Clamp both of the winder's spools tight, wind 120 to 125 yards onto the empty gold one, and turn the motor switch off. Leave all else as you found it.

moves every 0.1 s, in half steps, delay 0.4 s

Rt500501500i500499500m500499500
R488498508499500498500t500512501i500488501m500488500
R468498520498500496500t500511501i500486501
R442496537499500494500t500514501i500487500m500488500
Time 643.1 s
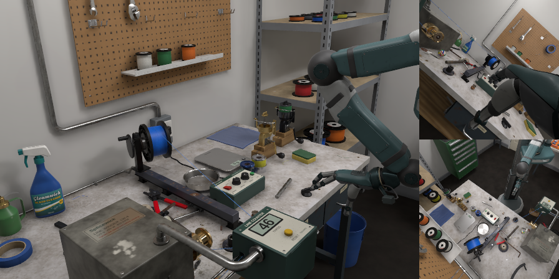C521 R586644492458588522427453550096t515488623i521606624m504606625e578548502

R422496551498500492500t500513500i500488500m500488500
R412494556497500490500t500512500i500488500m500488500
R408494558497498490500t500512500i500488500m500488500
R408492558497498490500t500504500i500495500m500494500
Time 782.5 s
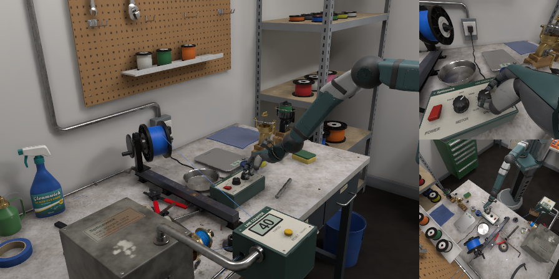C521 R530665575439578482480507598013t517526624i517564625m507545563e615556523

Rt510538482
hold
hold
hold
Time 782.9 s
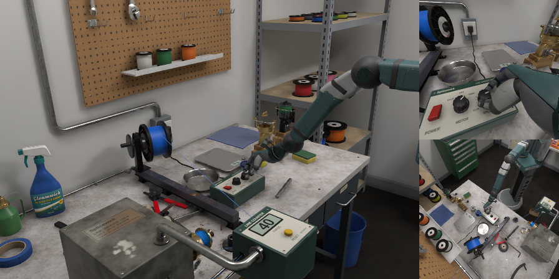C521 R530665575439578482480507598013t517526624i517564625m507545563e615556523

hold
hold
hold
hold
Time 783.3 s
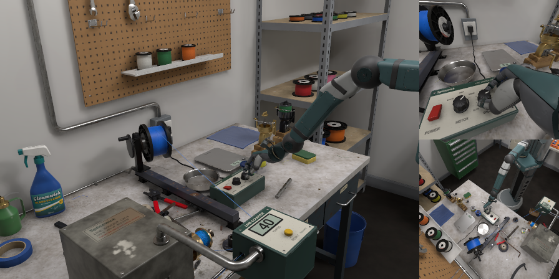C521 R530665575439578482480507598013t517526624i517564625m507545563e615556523

hold
hold
hold
hold
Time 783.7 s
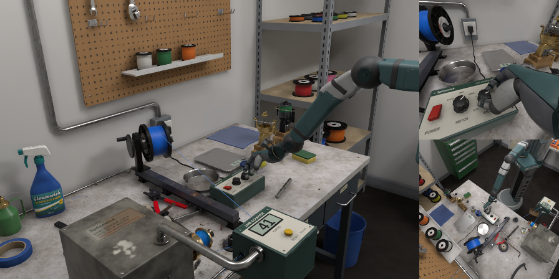C521 R530665575439578482480507598013t517526624i517564625m507545563e615556523

hold
hold
hold
hold
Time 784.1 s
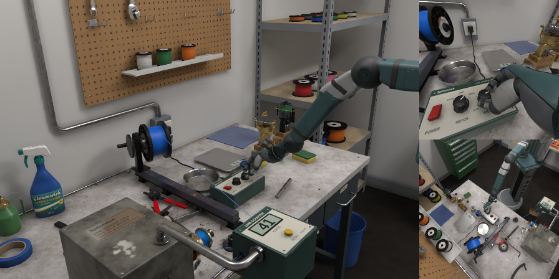C521 R530665575439578482480507598013t517526624i517564625m507545563e615556523

hold
hold
hold
hold
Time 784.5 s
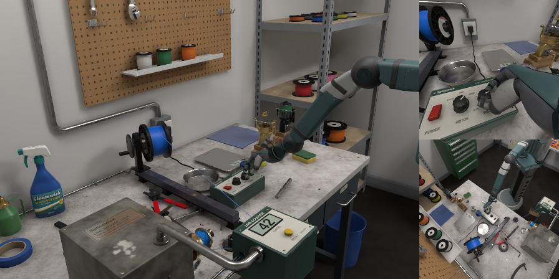C521 R530665575439578482480507598013t517526624i517564625m507545563e615556523

hold
hold
hold
hold
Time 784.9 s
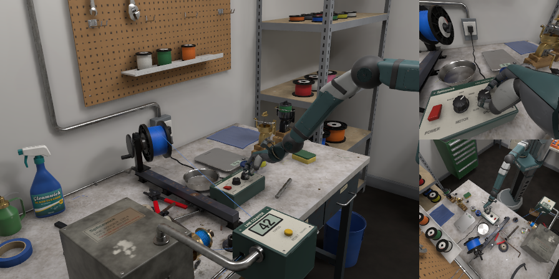C521 R530665575439578482480507598013t517526624i517564625m507545563e615556523

hold
hold
hold
hold
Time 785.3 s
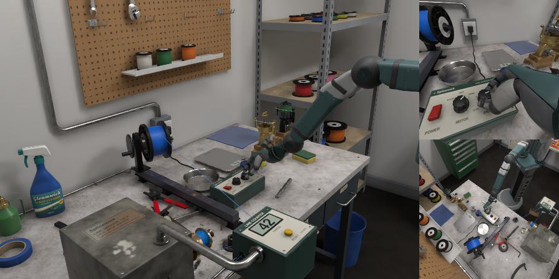C521 R530665575439578482480507598013t517526624i517564625m507545563e615556523

hold
hold
hold
hold
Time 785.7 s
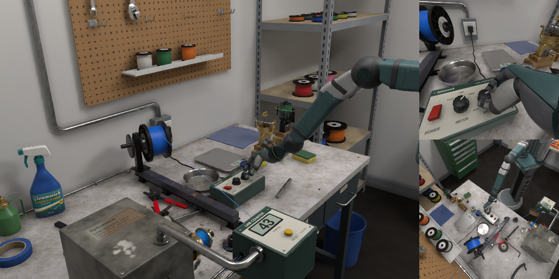C521 R530665575439578482480507598013t517526624i517564625m507545563e615556523

hold
hold
hold
Rt510539481i503471487
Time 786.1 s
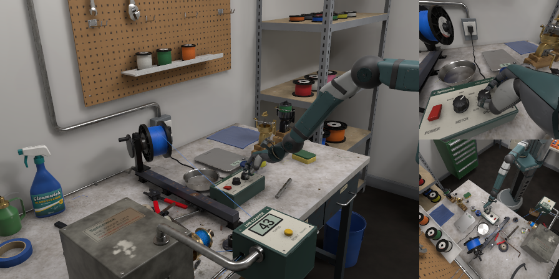C521 R530665575439578482480507598013t517526624i517564625m507545563e615556523

hold
hold
hold
hold
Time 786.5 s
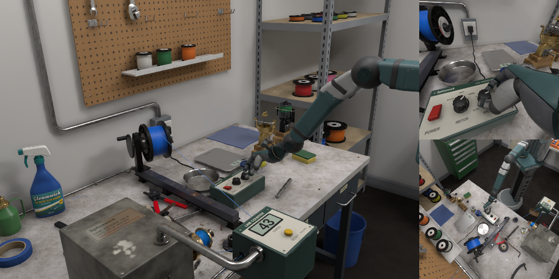C521 R530665575439578482480507598013t517526624i517564625m507545563e615556523

hold
hold
Rt511538482i504472488
hold
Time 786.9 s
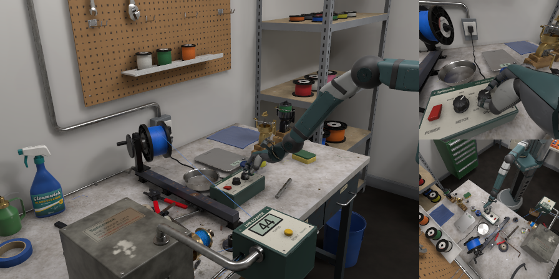C521 R530665575439578482480507598013t517527624i517564625m507545563e615556523

hold
Ri505474489
Rt511537483i505475490
hold
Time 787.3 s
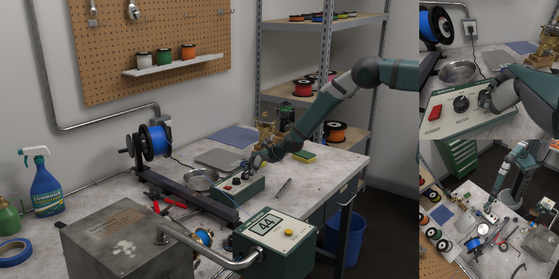C521 R530665575439578483480506598013t517526624i515563625m507545563e615556523

Rt509536483i502473488
Rt508542479i497464480
R488492498t508543478i497462479
Rt511543477i503464481
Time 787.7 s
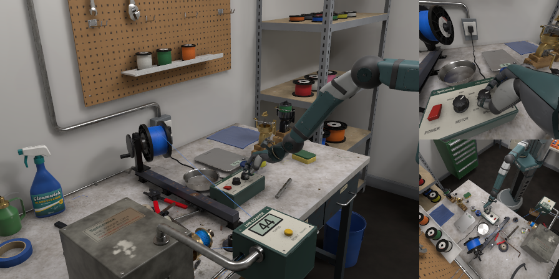C521 R531665575440578482480507598013t519527624i523564625m507545563e615556523

Ri505466483
Rt512542478i506468484
R496500501t512540480i506469486
Rt512539481i505471487
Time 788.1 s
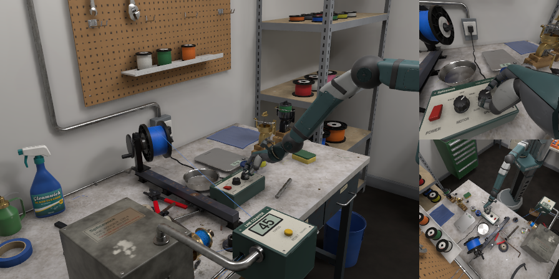C521 R530665575439578482480507598012t516527624i517564625m507545563e615556523

Ri505472488
Rt511538482i505473489
Rt510537483
R494498499
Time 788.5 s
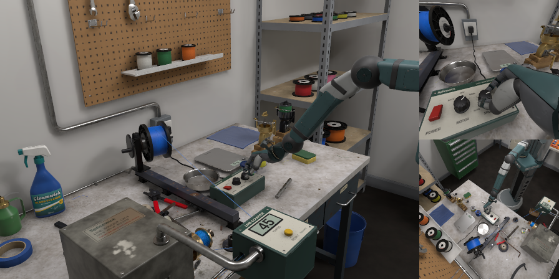C521 R530665575439578483480506598013t517527624i515564625m507545563e615556523

hold
hold
Rt510536483i505475490
Rt510536484
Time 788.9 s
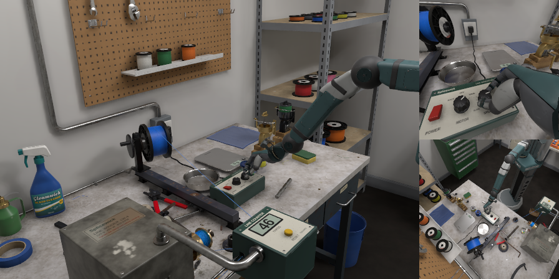C521 R530665575439578483480506598013t517526624i515564625m507545563e615556523

Ri502472488
Rt508541479i495463479
R488494498t509543478i498462478
Rt512543477i506465483
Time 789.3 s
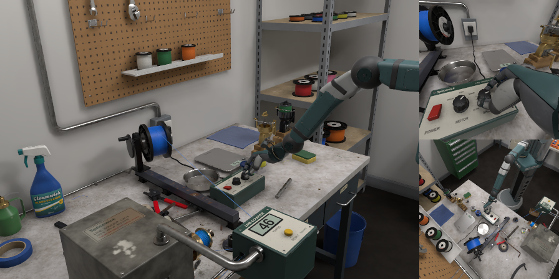C521 R531665575440578482480507598013t519527624i524564625m507545563e615556523

Rt512543478i506468485
R498500500t511542479i506470486
Rt511540480i505471487
Rt511538481i505472488
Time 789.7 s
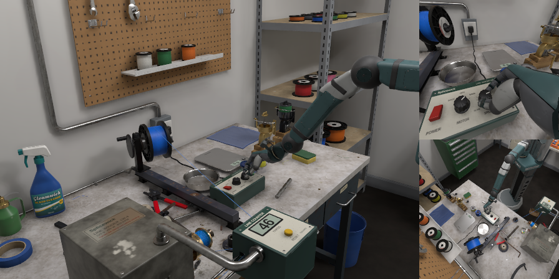C521 R530665575439577482480507598013t517527624i516563625m507545563e615556523

Rt511538482i505473488
R494498499i503471487
Rt509540481
Rt509539481i505472488
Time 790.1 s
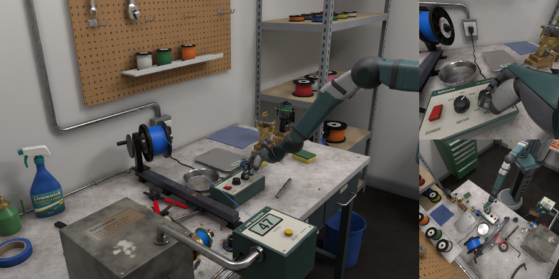C521 R530665575439577483480506598013t518527624i517564625m507545563e615556523

hold
hold
Rt508541479i504469485
Rt508543478i504468484
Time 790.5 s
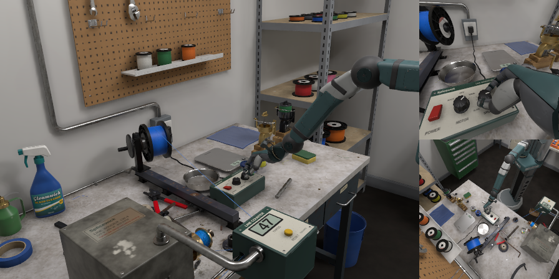C521 R530665575439577483480506598013t518526624i516563625m507545563e615557523

hold
hold
Rt508542479i505469486
hold
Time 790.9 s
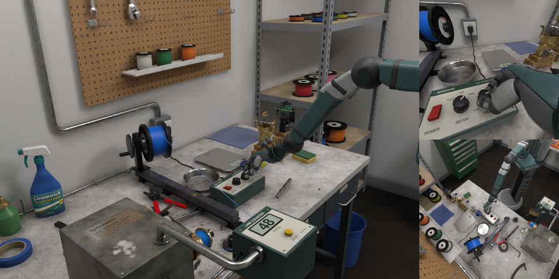C521 R530665575439578483480506598013t519526624i517563624m507545563e615557523

Rt508541480i505470487
hold
Rt508540481i505471487
R496498499t508539481i505472488
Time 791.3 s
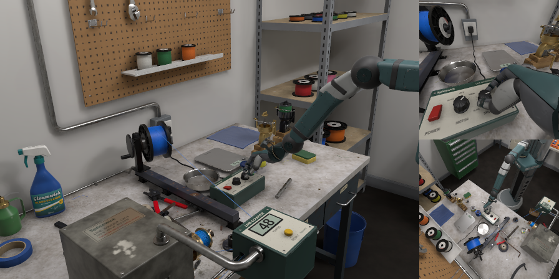C521 R530665575439577483480506598013t518526624i516563624m507545563e615557523

hold
Rt508538482i505473489
hold
hold
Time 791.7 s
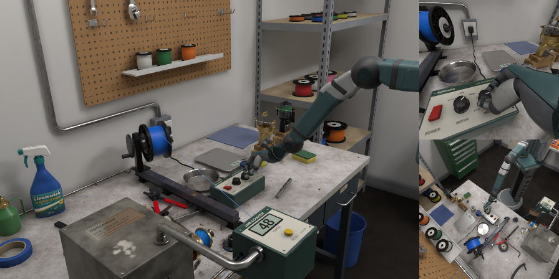C521 R530665575439577483480506598013t518526624i515563624m507545563e615557523

hold
hold
hold
hold
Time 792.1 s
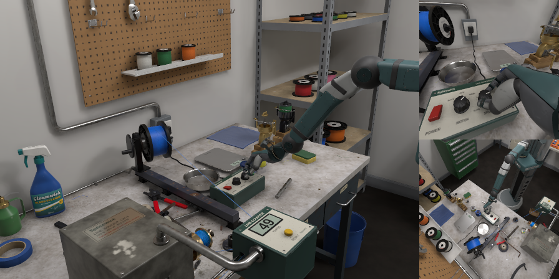C521 R530665575439577483480506598013t518526624i515563625m507545563e615556523

hold
hold
hold
Rt507538483
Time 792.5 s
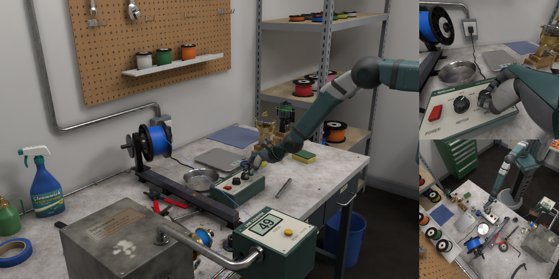C521 R530665575439577483480506598013t518526624i516563625m507545563e615556523

hold
hold
hold
hold
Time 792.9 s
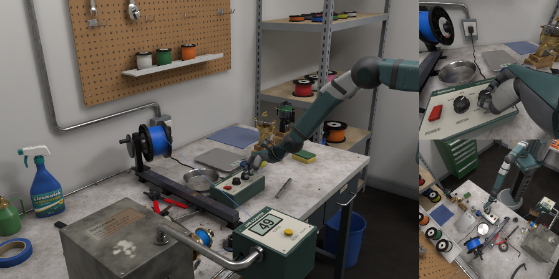C521 R530665575439577483480506598013t518526624i516563625m507545563e615556523

hold
hold
Rt506537483
hold
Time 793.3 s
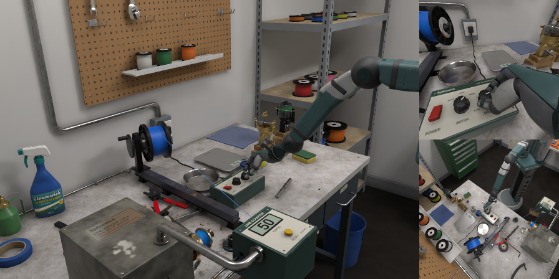C521 R530665575439577483480506598013t518526624i516563625m507545563e615556523

hold
hold
hold
hold
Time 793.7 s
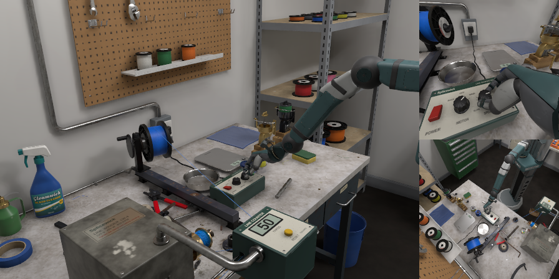C521 R530665575439577483480506598013t517526624i516563625m507545563e615556523

hold
hold
hold
hold
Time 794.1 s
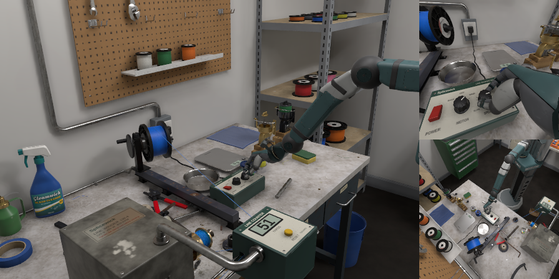C521 R530665575439577483480506598013t517526624i516563625m507545563e615556523

hold
hold
hold
hold
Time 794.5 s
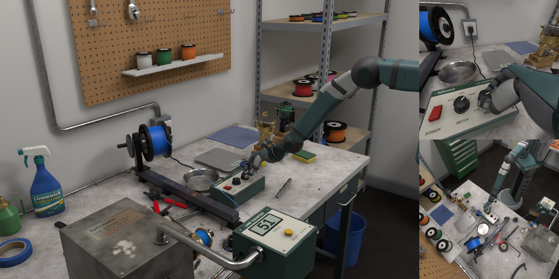C521 R530665575439577483480506598013t517526624i516563625m507545563e615556523

hold
hold
Rt506538483i505473488
hold
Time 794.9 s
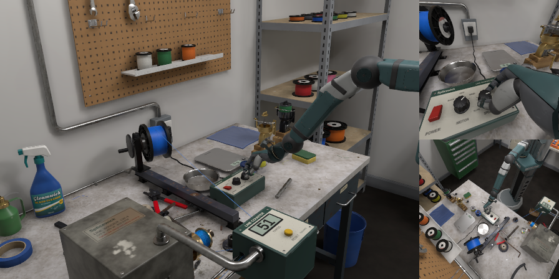C521 R530665575439577483480506598013t517526624i516563625m507545563e615556523

hold
hold
hold
hold
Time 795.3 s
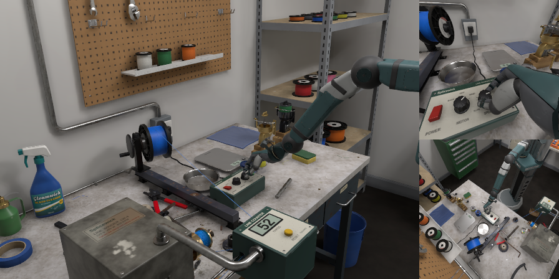C521 R530665575439577483480506598013t517526624i515563624m507545563e615556523

hold
hold
Rt505538483i505473489
hold
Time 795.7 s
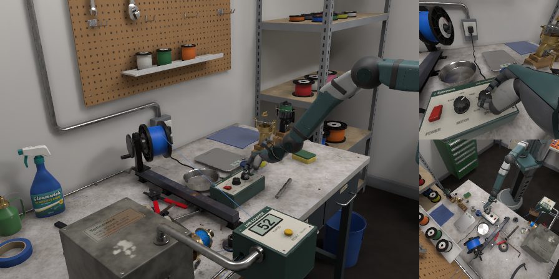C521 R530665575439577483480506598013t517526624i515563624m507545563e615556523

hold
hold
hold
hold
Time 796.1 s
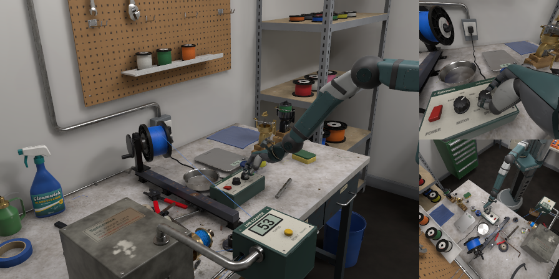C521 R530665575439577483480506598013t517526624i515563624m507545563e615556523

hold
hold
hold
hold
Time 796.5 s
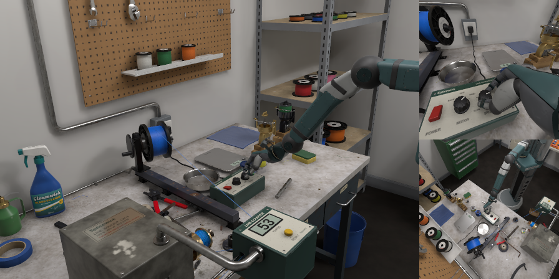C521 R530665575439577483480507598013t517526624i516563625m507545563e615556523

hold
hold
hold
hold
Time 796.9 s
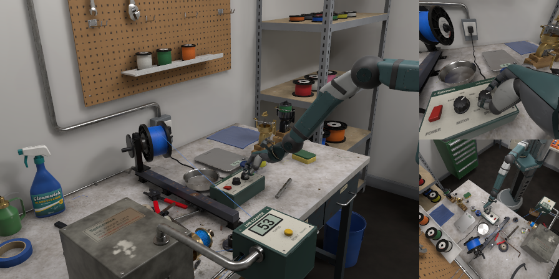C521 R530665575439577483480507598013t517526624i516563625m507545563e615556523

hold
hold
hold
hold
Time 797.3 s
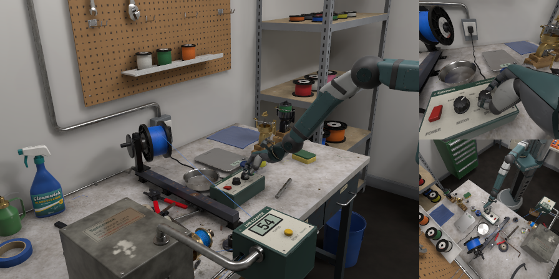C521 R530665575439577483480507598013t517526624i516563625m507545563e615556523

hold
hold
hold
Rt504537483
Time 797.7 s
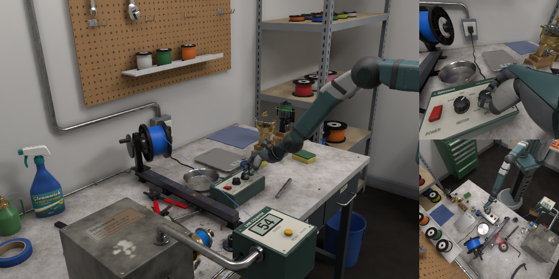C521 R530665575439577483480507598013t517526624i516563625m507545563e615556523

hold
hold
hold
hold
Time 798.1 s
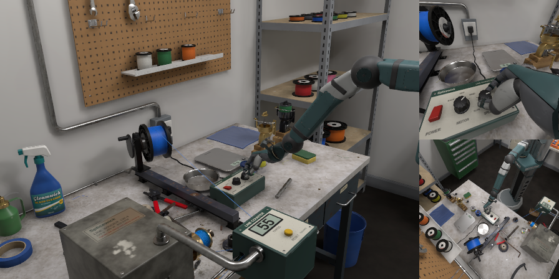C521 R530665575439577483480507598013t517526624i516563625m507545563e615556523

hold
hold
hold
hold
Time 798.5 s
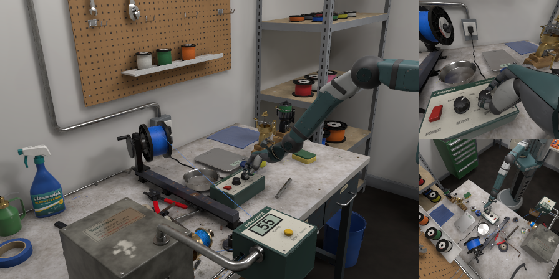C521 R530665575439577483480507598013t516526624i516563625m507545563e615556523

hold
hold
hold
hold
